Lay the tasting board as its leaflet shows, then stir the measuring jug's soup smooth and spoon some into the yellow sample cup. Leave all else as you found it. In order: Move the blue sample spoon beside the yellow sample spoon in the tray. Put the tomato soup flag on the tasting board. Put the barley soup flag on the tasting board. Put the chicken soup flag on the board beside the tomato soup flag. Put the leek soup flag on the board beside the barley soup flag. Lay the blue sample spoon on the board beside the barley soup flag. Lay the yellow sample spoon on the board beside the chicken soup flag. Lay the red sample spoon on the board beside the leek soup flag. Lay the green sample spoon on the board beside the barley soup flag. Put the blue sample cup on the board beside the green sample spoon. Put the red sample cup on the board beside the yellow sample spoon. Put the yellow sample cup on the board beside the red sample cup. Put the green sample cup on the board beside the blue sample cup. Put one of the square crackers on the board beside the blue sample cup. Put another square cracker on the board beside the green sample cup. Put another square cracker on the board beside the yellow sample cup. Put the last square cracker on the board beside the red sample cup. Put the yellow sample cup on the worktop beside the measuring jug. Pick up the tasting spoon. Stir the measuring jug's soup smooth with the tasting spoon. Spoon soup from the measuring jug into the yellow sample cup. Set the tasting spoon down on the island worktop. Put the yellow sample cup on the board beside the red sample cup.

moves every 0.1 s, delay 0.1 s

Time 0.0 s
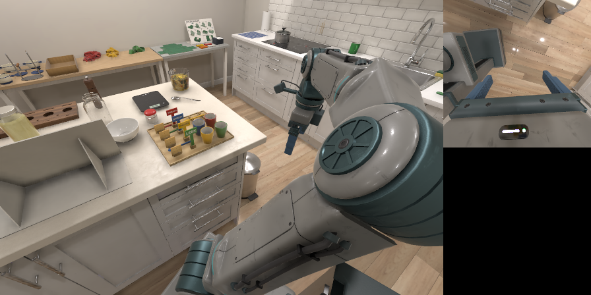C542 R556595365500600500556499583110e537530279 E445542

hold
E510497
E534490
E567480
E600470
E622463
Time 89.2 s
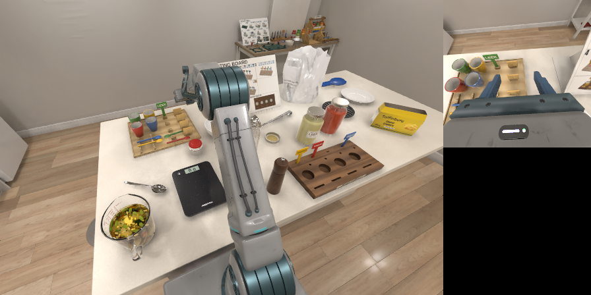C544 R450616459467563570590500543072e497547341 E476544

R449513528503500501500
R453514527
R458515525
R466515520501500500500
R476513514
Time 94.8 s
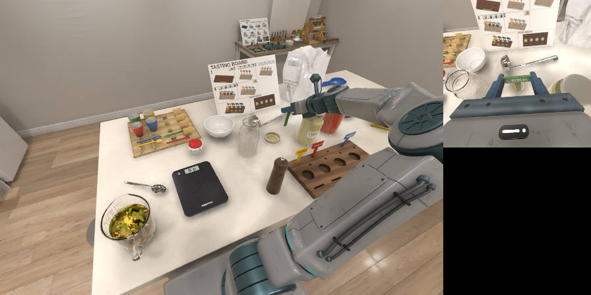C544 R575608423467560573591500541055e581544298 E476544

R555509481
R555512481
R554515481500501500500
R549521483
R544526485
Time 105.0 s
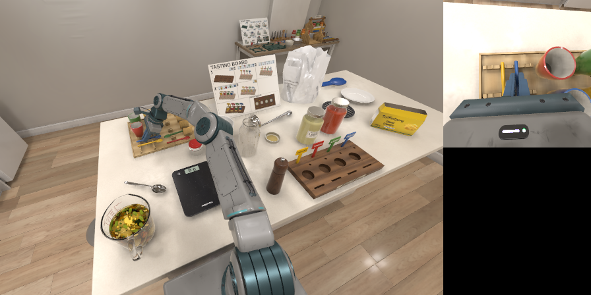C544 R403652424443581488458485590006e493591366 E476544

R513475499499501500500
R524471498497504500500
R534469497495509500500
R543471497492515500500
R549473497488520500500
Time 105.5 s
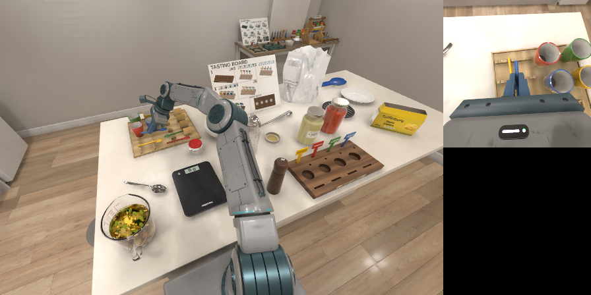C544 R415638423442581489468489594007e503579364 E476544

R551477497486523500500
R552479497485525500500
R553481497485526500500
R553482497485526500500
R553483497485526501500
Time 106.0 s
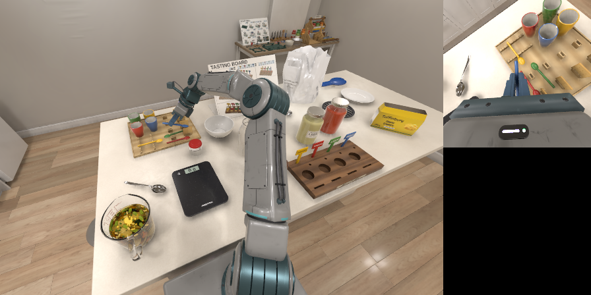C544 R443626422438579496513515598007e526560355 E476544

R554484497485526502500
R555485497485526502500e529480475
R554486497485525502500
R554486497485525503500
R555487497485526504500
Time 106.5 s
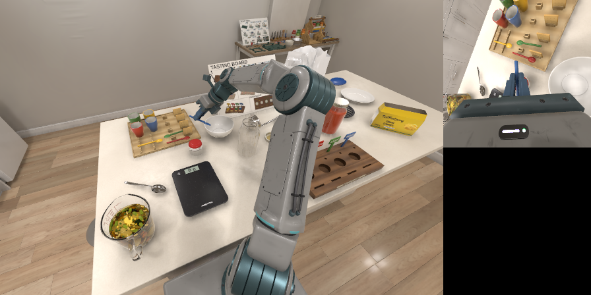C544 R473618421436577505555541572007e541547341 E476544

R555487496485526504500
R555488497485525505500
R555489497485525505500
R556490497485525506500
R556490497486525506500
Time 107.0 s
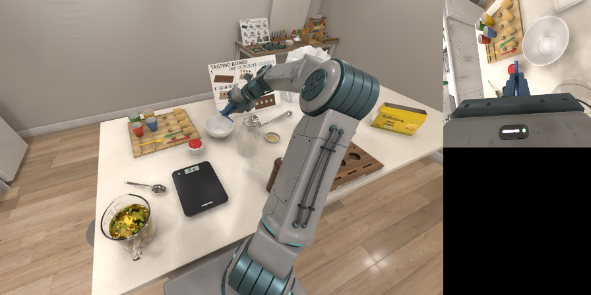C544 R503612419435574516575561524007e550540328 E476544

R556490497486525507500
R557491497486526507500
R557492497486526508500
R557492497487525508500
R558493498487525509500
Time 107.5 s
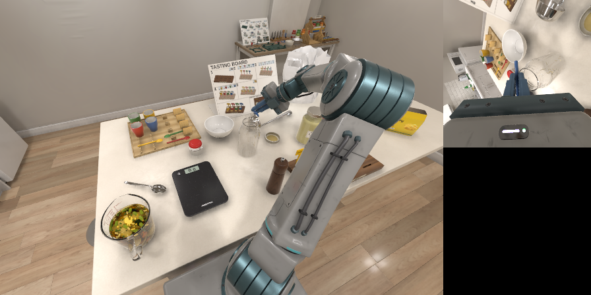C544 R534607418435571528565571471007e556537320 E476544

R558494498487525509500
R558495497487525510500
R558496497488525511500e518507495
R558497497488525511500e519509496
R559498497488525511500
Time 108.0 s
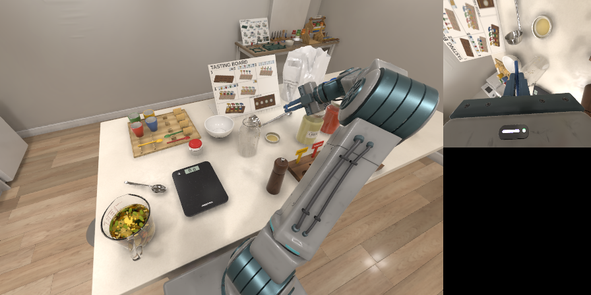C544 R566604417439567542527567431007e563539317 E476544

R559499498489525512500
R559500498490525513500
R559503497490525513500
R559504497490525513500
R558506497491524513500
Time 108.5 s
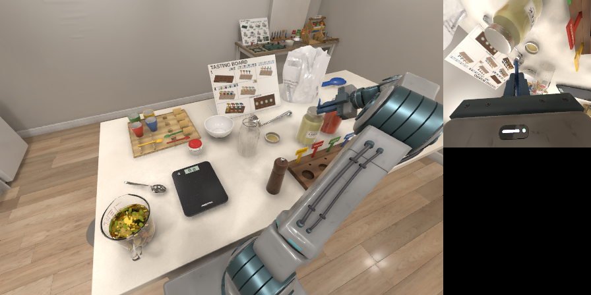C544 R598604416446564555476551417007e573546317 E476544

R558509497492524514500
R558513497492524515500
R556517498493524515500
R554522498493524515500
R551528498494524515500
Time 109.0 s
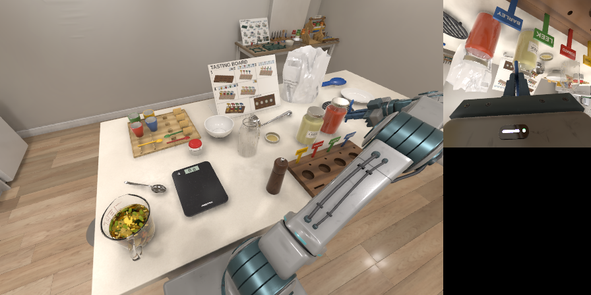C544 R630611414457560567430525433007e586561320 E476544

R546533498495522515500
R538539498496518512500
R530543499497514509500
R521541500499509505500
R513537500500505502500
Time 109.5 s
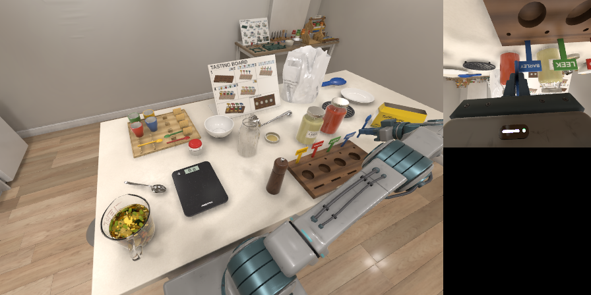C544 R651631413467558575409501459007e597580322 E476544

R506528500
R502518500500500500500
R501509499
hold
hold
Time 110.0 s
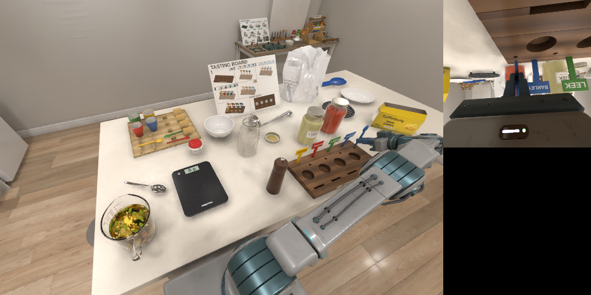C544 R654642413468557576408500461007e600589322 E476544

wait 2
R500501500
R501502499
R501504499
R500505499
R499505500
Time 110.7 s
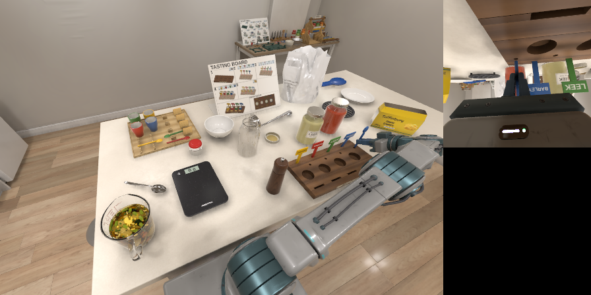C544 R654643413468557576408500461007e601590322 E476544

R500504500
R500505500
R500505500
R500504500
R500504500
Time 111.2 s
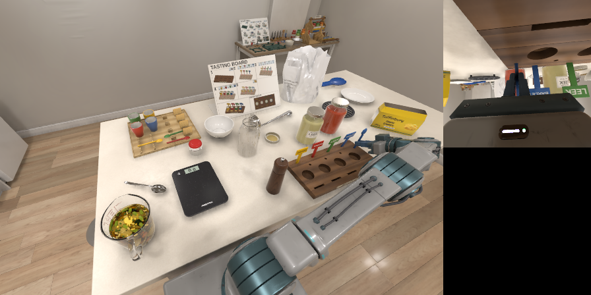C544 R654646413468557576408500461007e601591322 E476544

R500504500
R500505500
R500505500
R499504500
R499502500
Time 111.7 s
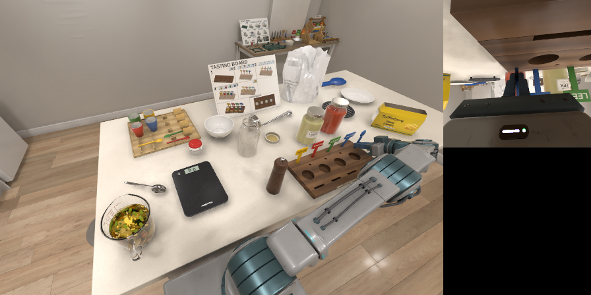C544 R654648413468557576408500461007e601593322 E476544

hold
hold
R500501500500500501512
hold
hold
hold
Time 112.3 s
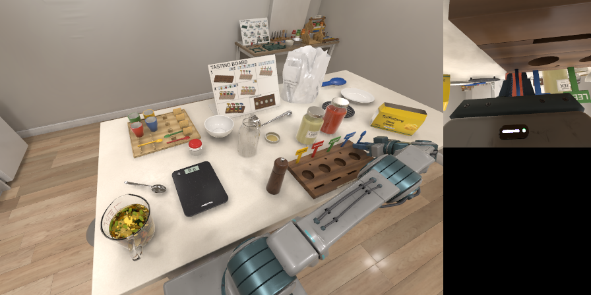C544 R654649413468557576408500461019e601593322 E476544

R500498497
R502495493
R504490487
R504485481
R499481476500499499500
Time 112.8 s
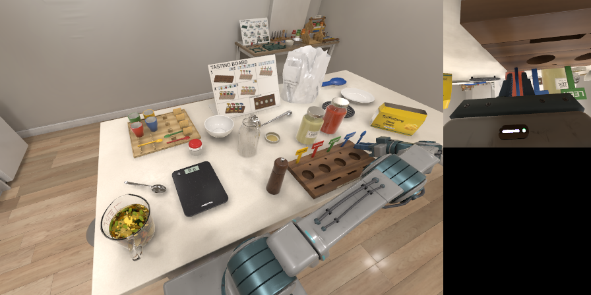C544 R655647410468557576408500461019e602591321 E476544

R490477471500497498500
R478476470501493495497
R465476471502488492500
R455478475504483489500
R448481479505478487500e480459482
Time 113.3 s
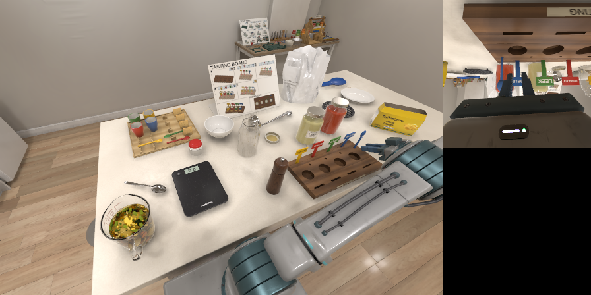C544 R647635395465558574412507453019e597569311 E476544

R444484483505476486500e479465485
R442486487506475486500
R440487490507474486500
R441488492508474486500
R441490493509475487500
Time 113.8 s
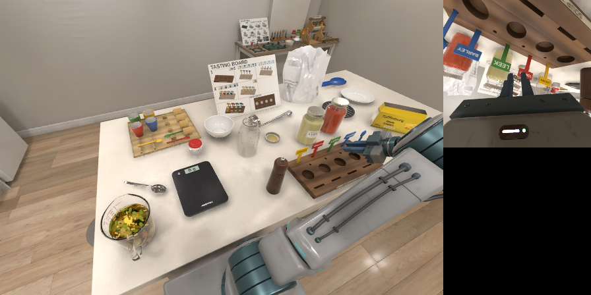C544 R617626386451561563445534424016e584548303 E476544

R440490495509475487500
R440491497509474487500
R440491498510474488500
R440492499510474489500e478485496
R440493500511474489500e479486497
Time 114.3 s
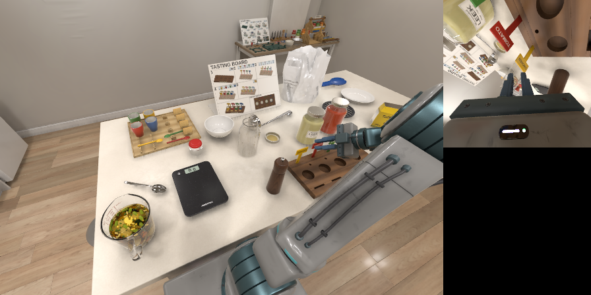C544 R585621383441564548494557418016e570536300 E476544

R441493501511474490500e479487499
R441493502511474490500
R442494503512475491500
R442495504513475492500
R442495505513474492500
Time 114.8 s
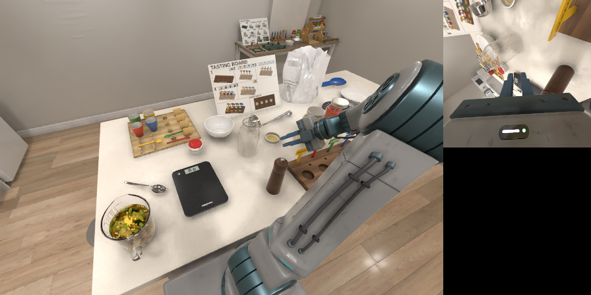C544 R552618384434568532542569441016e558530299 E476544

R442495506513474492500
R442496506513475493500
R442497507513475494500
R443497508513474495500e495502512
R443498509514474495500e498504515
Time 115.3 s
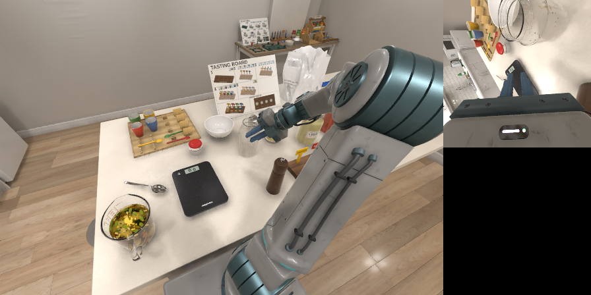C544 R521616386432571517570570487016e549527303 E476544

R444498509514474496500
R443499510514474496500
R444500512514474496500
R444501512515474497500
R444501512515474498500
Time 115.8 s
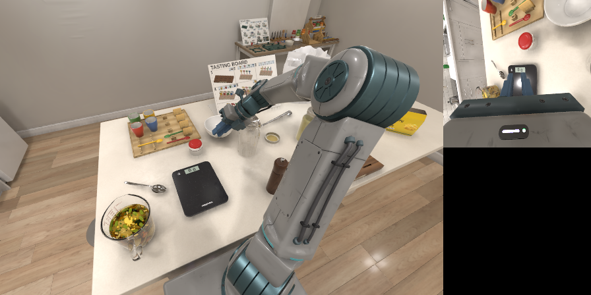C544 R490615391433575502569560541016e547531315 E476544

R444502513514474499500
R445504515514474499500
R446505515514474499500
R446506515514474500500
R446508516514474501500
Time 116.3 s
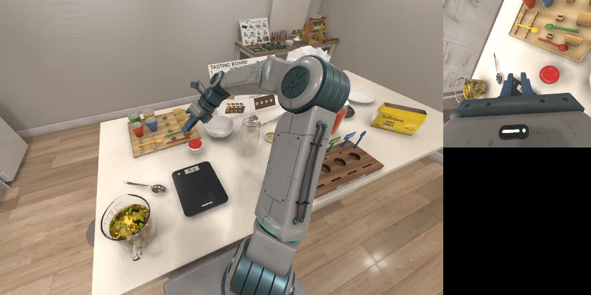C544 R459617398438577489538542582016e539541335 E476544

R447510517514474501500
R447512518514474501500
R448515518514474502500
R450519518514474503500
R454524518513477503500
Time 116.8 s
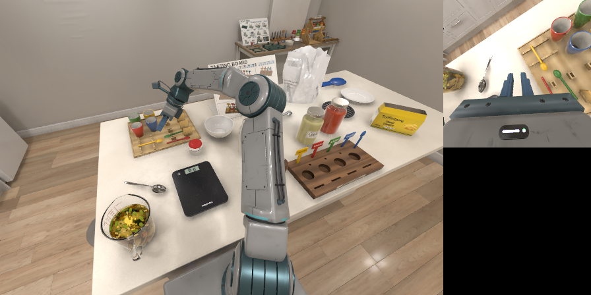C544 R430623408444580479490518598016e520559355 E476544

R457530517511480502500
R464534515508485502500
R472536512505491501500
R483532509503496501500
R490525505
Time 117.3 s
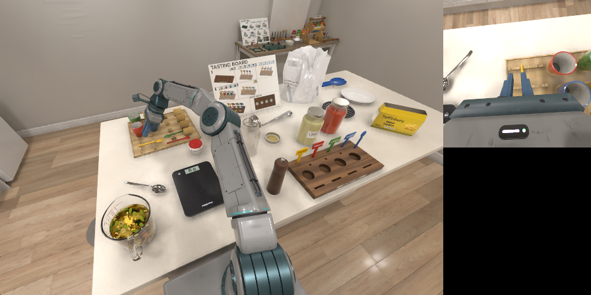C544 R409639416448582475458501591016e497583364 E476544

R496516502
R499507501
hold
hold
hold
hold
